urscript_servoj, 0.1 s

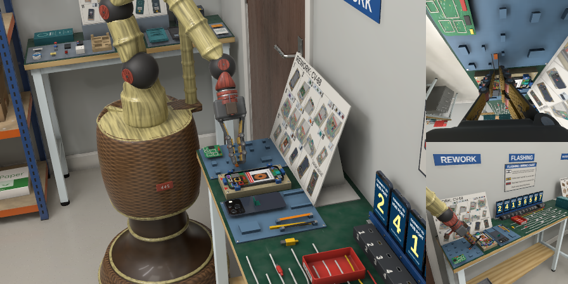R joints -30 -21 52 109 -54 23 88, 497 169 849, 52 -7 -85, 17 98 2, 12. Torso joints 66. Base. Camera 2009 -394 1782, -84 27 -48, 34 94 -7
servoj([-0.5286, -0.3620, 0.9085, 1.8938, -0.9489, 0.4089, 1.5396])
rq_move(232)
set_torso([0.066])
set_base([0.000, 0.000, 0.0000])

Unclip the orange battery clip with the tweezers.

servoj([-0.5285, -0.3614, 0.9044, 1.8952, -0.9454, 0.4101, 1.5357])
